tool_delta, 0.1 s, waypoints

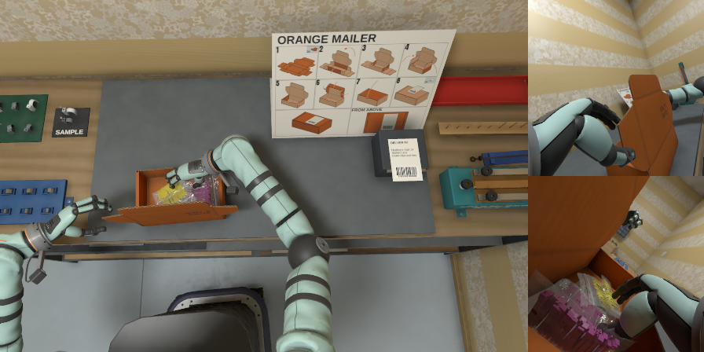R -212 974 259, -32 93 -16, -94 -33 -4, 45, tips 13 13 104, 18 70 106, 3 70 105. L -361 844 146, 76 64 11, -36 55 -75, 42, tips 13 -12 104, 18 -66 105, 3 -67 105. Base. Camera 1808, 0 96 28, 100 0 0

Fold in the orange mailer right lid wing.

R500498508499501500509t497490501i500500500m500500500 L504495512493501509499t500499500i500500500m500500500 B500500500
